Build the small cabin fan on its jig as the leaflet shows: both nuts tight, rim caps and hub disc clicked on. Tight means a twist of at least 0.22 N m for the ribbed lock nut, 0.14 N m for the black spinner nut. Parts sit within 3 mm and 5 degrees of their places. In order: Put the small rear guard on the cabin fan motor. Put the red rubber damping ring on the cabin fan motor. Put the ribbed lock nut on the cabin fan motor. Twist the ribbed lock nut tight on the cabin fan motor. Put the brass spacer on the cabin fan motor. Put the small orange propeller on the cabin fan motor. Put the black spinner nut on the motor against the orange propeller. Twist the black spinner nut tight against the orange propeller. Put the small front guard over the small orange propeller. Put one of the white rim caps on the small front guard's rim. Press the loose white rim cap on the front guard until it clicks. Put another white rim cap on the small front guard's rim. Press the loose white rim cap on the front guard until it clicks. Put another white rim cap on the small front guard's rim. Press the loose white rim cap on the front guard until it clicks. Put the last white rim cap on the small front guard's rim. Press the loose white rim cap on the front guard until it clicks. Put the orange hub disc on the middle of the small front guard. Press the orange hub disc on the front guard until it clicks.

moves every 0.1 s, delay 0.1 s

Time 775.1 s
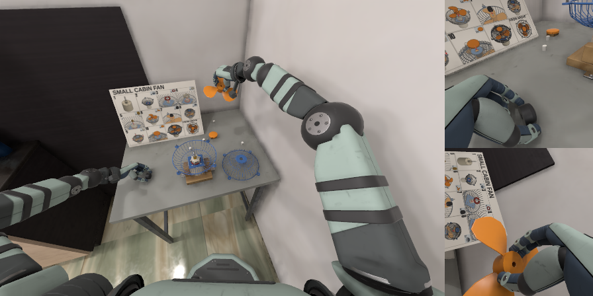C549 R499573403485586548428457554028t513517604i520557605m506559605r491536547e549543300 L413649340567574493490500401022t513484604i513436605m506463555r492465548e378570263

Lt499502500m500500505r500501505
Lm499500504
Rt502513497m499494498 Lr500501504
Lm500500502
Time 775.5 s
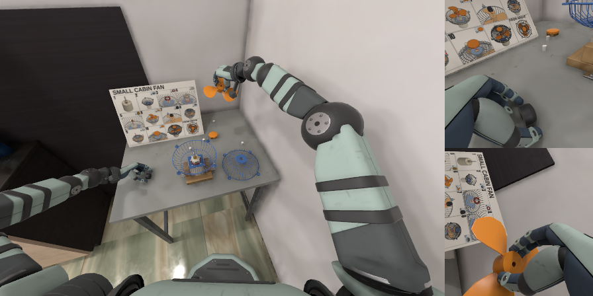C549 R499573403485586548428457554028t513517604i520557605m506559605r491536547e549543300 L413649340567574493490500401025t513487604i513435605m505463561r492466554e378570263

hold
hold
L502497499502500513500
L503495499503500527500
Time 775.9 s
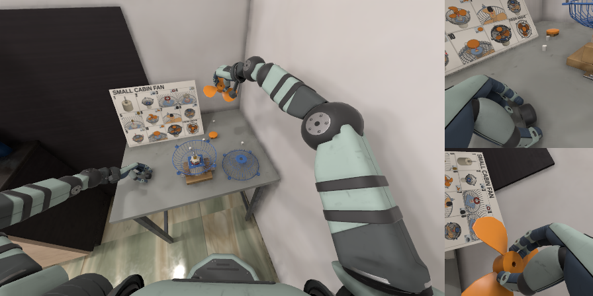C549 R499573403485586548428457554028t514517604i520557605m505559605r491536547e549543300 L413649340562578494490500401025t512487604i513435605m506463562r492466555e378569262

L505493498503501533500
L505495497503501534500
L505496497504500534500
L505497498504500533500
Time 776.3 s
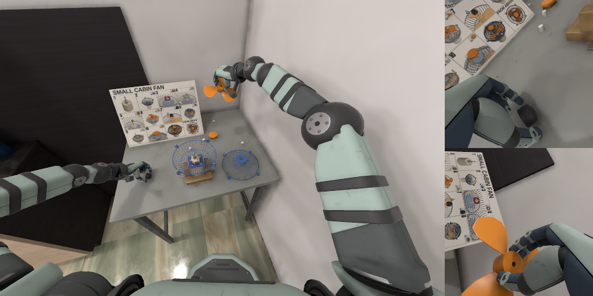C549 R499572403485586548428457554028t514517604i520557605m505559605r491536547e549543300 L413648340524597498489500401025t512487604i513435605m506463562r492466555e379560263

L506497499504500533500e524475532
L506499498503500533500
L507500498503500533500
L507501499504501533500
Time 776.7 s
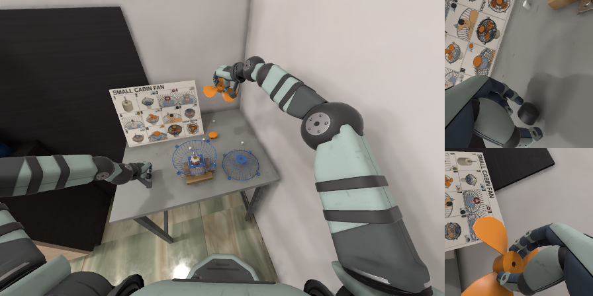C549 R499573403485586548428457554028t514517604i520557605m505559605r491536547e549543300 L414648340476597502490500401025t512487604i513435605m506463562r492466555e389550275

L507501500504501532500
L507502500504501530500
L506500500503501519500
hold
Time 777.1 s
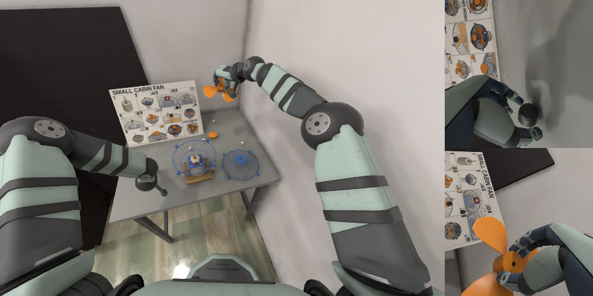C549 R498573403485586548428457554028t514517604i520557605m505559605r491536547e548543300 L414648340437577507488500401025t512487604i513435605m506463562r492466555e414548297

hold
L499500498
hold
L501501499
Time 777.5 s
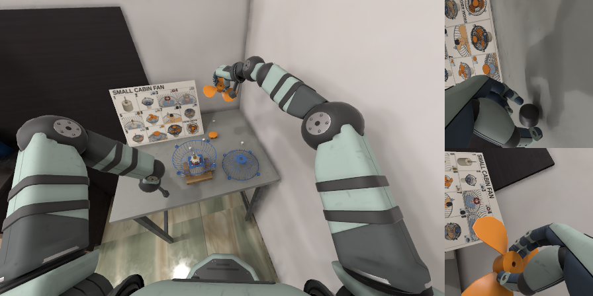C549 R498572403485586548428457554028t514517604i520557605m505559605r491536547e549543300 L414648340435576508489500401025t512487604i513435605m506463562r492466555e419550300

L501502498
L501501497500501500500
L501500498
hold
